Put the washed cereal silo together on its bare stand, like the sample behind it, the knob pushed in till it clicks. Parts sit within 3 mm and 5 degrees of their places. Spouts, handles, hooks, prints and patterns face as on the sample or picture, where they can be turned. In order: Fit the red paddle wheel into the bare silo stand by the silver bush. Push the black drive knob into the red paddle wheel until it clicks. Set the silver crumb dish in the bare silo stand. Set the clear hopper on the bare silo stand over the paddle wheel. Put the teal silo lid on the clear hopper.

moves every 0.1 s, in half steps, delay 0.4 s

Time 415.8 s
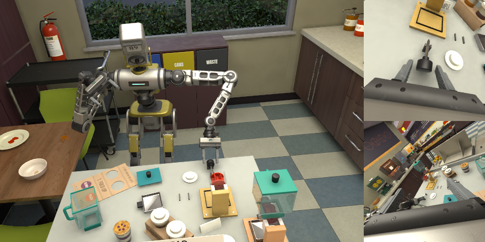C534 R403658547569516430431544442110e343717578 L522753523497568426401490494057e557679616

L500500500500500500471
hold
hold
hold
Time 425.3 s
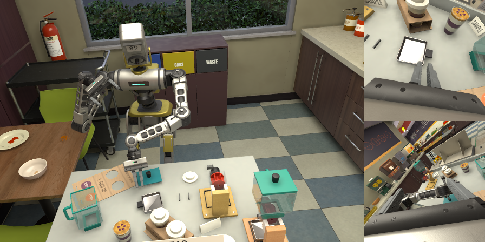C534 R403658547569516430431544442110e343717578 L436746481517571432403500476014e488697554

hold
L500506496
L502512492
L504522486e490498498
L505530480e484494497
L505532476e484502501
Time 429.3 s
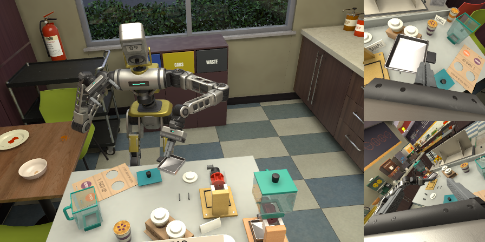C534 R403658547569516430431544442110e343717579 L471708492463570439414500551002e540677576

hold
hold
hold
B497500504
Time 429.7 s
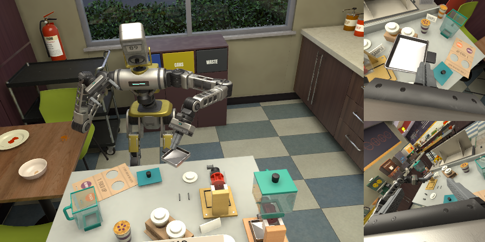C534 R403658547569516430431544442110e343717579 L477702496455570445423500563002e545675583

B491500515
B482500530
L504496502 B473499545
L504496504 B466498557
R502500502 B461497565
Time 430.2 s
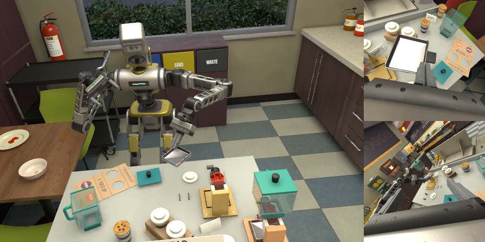C534 R405658547570516431432544441110e344717579 L480702499456571445422500563002e546675587

B459497569
B459498568
L500500500 B462498564
B468498555
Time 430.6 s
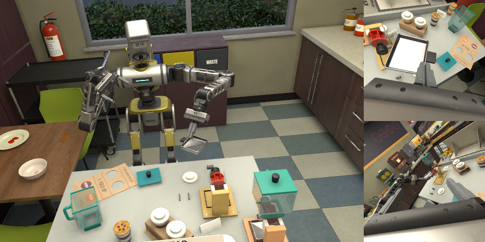C534 R421658559581516443443544431110e355717579 L503702523465570438413500549002e554675621

B475499544
B483499529
R500500498 L500502496 B492500513
R496500498 L496500494e498492496 B505500504
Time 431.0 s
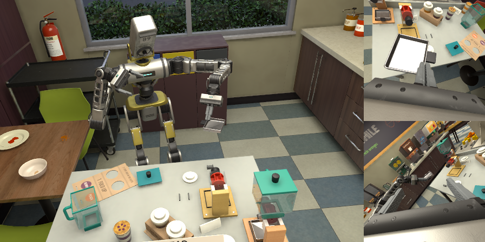C534 R435658574590516459456544422110e366717582 L523702554477570433405500533002e555675654

L498502496 B520500505
B534500510
B545501514
B553501517
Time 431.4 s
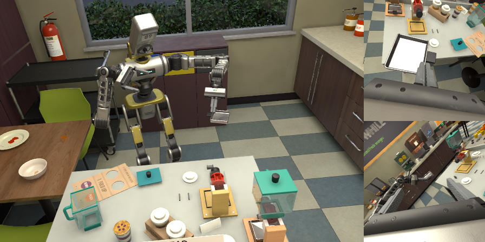C534 R440658581592516465462544419110e372717584 L529702566482570431403500525002e554675674

B557501518
B556501518
B551501516
B542501513
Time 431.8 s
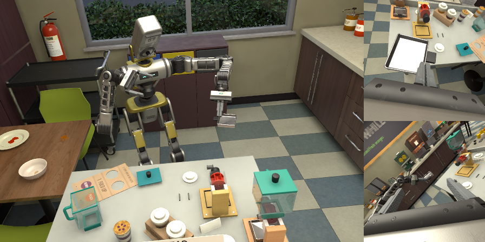C534 R449658567593516468464544417110e379717571 L538702555484570431403500522002e558674665

B530500510
B515500505
L498496502 B507500497
B511500483
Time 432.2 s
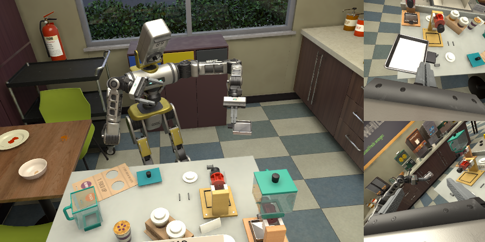C534 R464658546595516473469544416110e394717546 L554702539488570430401500517002e568674650

R500500498 B523499467
L500504494 B536498452
R500502494 L498502494 B546498442
B552497435
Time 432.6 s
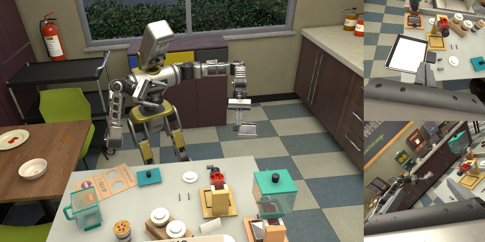C534 R467658540595516473468544416110e399717537 L556702532487570430402500518002e573674640

B553497433
B551497434
B545497441
B537498451
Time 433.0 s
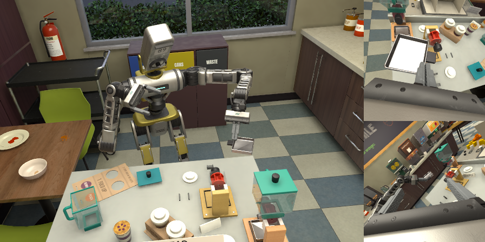C534 R459658522590516459456544421110e392717531 L546702502477570433405500532002e577674613

B527499464
B515500480
L502498504
R502498506 L504496506
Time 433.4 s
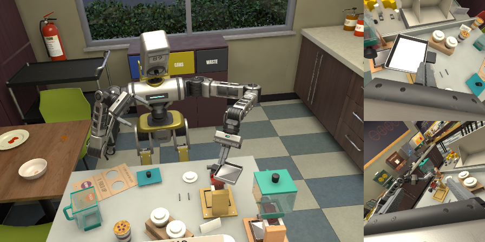C534 R444658500580516443442544431110e380717522 L526702463465571438413500549002e578674566

hold
hold
hold
hold
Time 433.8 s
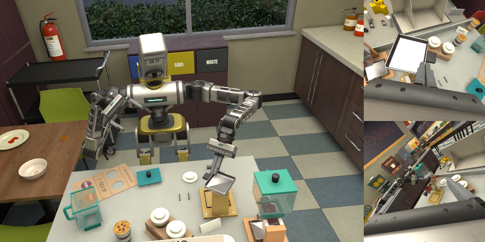C534 R440658496577516439439544434110e376717519 L520702455462570440416500554002e576674550

L506500506500504500500
L516500513500512500500
L529498523500520500500
L539498533500528500500
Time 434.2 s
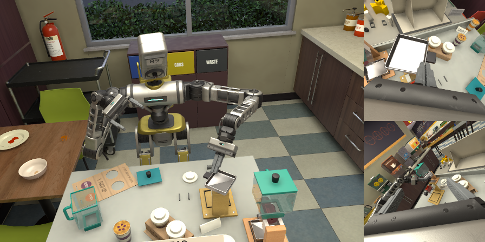C534 R440658496577516439439544434110e376717519 L520702455462570440416500554002e576674550

L547502541500534500500
L553502544500536500500
L555500544500538500500
L553498544500538500500
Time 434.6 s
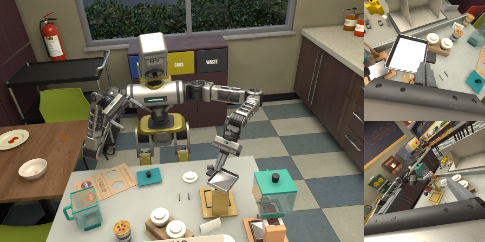C534 R440658496577516439439544434110e376717519 L524702459455571445422500563002e578675553

L553500546500538500500
L553504546498538498500
L555512546498538498500
L555524544500538500500
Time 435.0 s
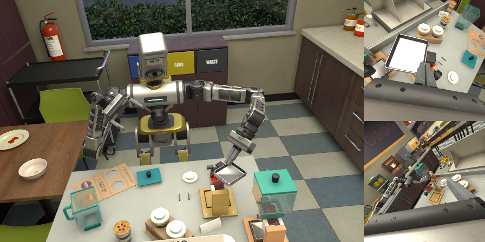C534 R440658496577516439439544434110e376717519 L536702468442570459442500582002e581677560

L551544540500536500500
L545564537500530498500
L535582529500522498500
L523596519500516498500
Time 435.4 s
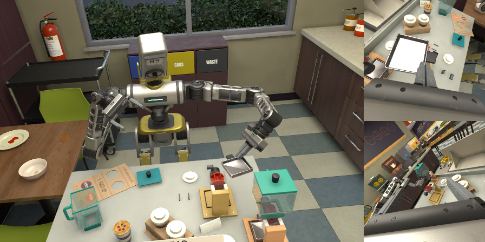C534 R440658496577516439439544434110e376717519 L548704479433570477468500595002e581677562

L508602512500512500500
L494598504500506500500e494522490
L476584499e496516490
L460568493500502498500
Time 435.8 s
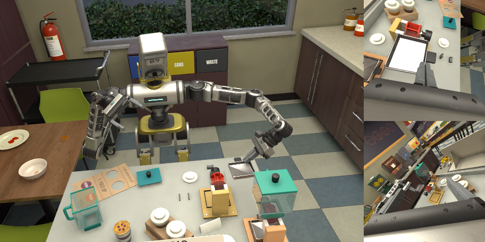C534 R440658496577516439439544434110e376717519 L557719486430571491488500599002e581680561

L448548490
L442534488
L438524488
L436518488
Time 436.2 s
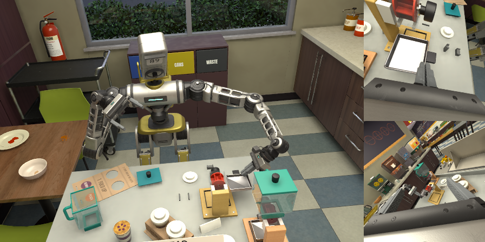C534 R440658496577516439439544434110e376717520 L553741486430571495493500600002e579686558

L440514488
L448512490
L464510493
L478506495
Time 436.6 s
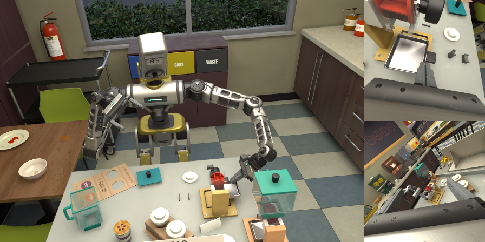C534 R440658496577516439439544434110e376717519 L541747484430571495493500600002e578689556

L490502498
L496500500
L500500500
hold
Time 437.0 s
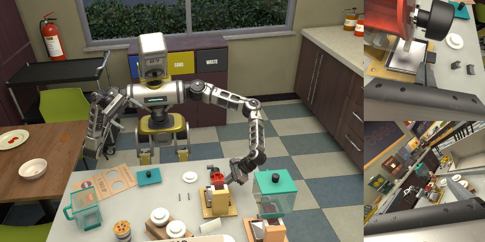C534 R440658496577516439439544434110e376717519 L531749482430571495493500600002e576691554

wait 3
L500504500
L500508500500500502500
L500512498
L502516498
L500516500
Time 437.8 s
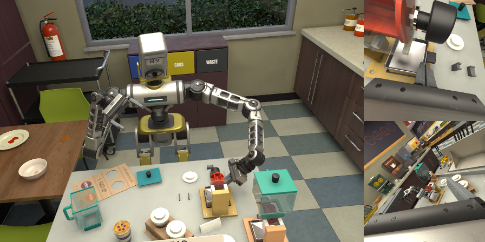C534 R440658496577516439439544434110e376717519 L530749482430571495493500600002e576691553

L500514500
L500510500
L500506500
hold
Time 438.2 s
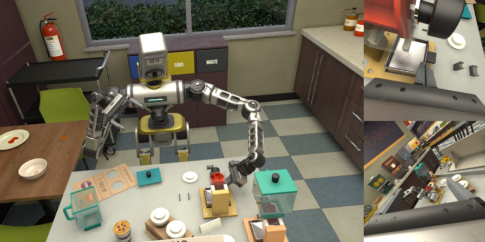C534 R440658496577516439439544434110e376717519 L531753482429571495493500600002e576692553

hold
L500502500500500500512
hold
hold
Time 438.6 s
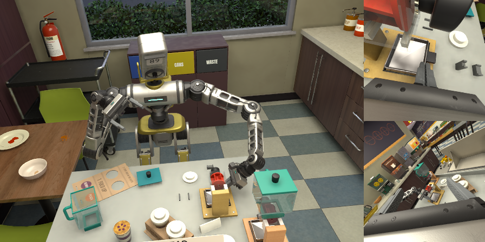C534 R440658496577516439439544434110e376717519 L530754482429570495493500600002e575693552

hold
hold
hold
R490506494500500502460 L506492502
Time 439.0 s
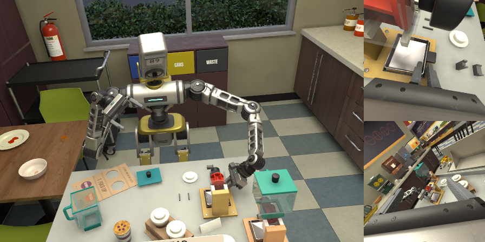C534 R440658496577516439439544434110e376717519 L530755482429570495493500600014e575693552

R478516487500498506460 L514486502
R461528477500496510460 L526474501
R447536470500494512460 L536460501500500500540
R435544462501494516461 L542444503500500500540
R427550456501494518500e465522541 L542430503500500500524
R423554454501494520500e469516537 L536416503
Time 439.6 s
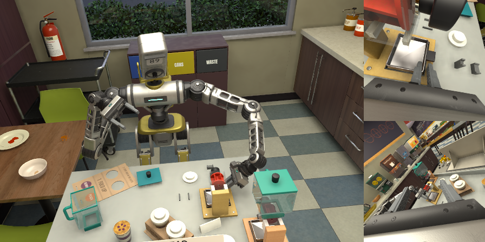C534 R437661494578519440438542434068e374719521 L533753482429570495493500600014e576693553

R423554454501494520500e469510533 L528404501
R423554454501494520500e471502527 L518396501
R423554454501492520500 L512396502
R423552454501492520500 L508402502
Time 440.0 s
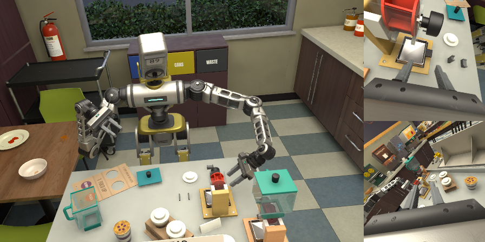C534 R422671485577528444437535431029e366724530 L542739482429570495493500600056e578688556

R421552454499494520500 L508412500e500474496
R421552454499494520500 L506436500e500474494
R423554454501494520500 L502460500e498486494
R423552454501494520500 L502482500
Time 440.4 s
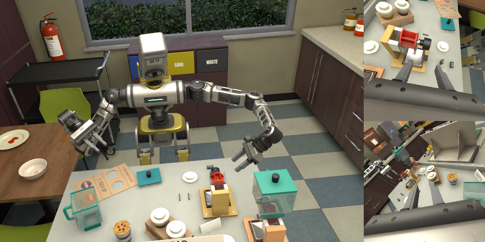C534 R405683475576540448437526427029e359725536 L545717483429571495493500600056e579682557

R421552454501494520500
R421552454501494520500 L500500500
R423552454499494520500e490472486
R425554456499494520500
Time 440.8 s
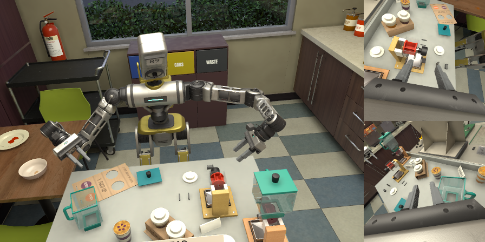C534 R387694465572551452437516424029e354721539 L547704483429570495493500600056e579677556

R431558456501494518500
R443560458501496516500
R459562459500496514500
R477560467500498510500
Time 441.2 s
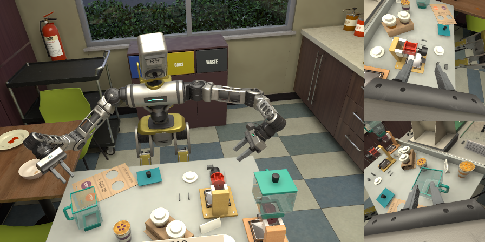C534 R370706455566561456440507420029e349715537 L547704483429570495493500600056e579677556

R493554474498500506500
R503538482498500504500
R506522490
R504508496
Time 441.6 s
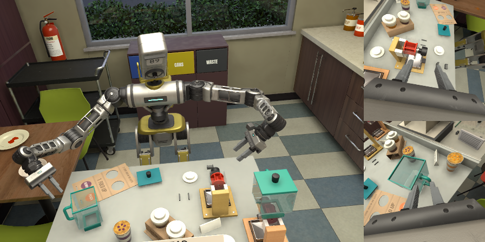C534 R358719447561568459443502418029e349708532 L547704483429570495493500600056e579677556

R502504500
R500502500
hold
hold
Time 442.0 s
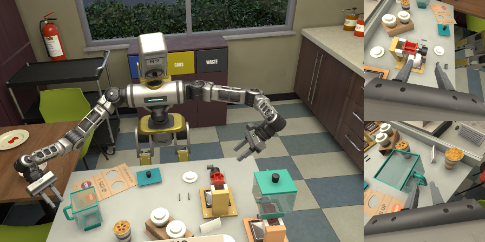C534 R359727443559569459443500418029e351709530 L547704483429570495493500600056e579677556

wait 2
R504506496
R508514494
R514522492
R518530487
R522536485
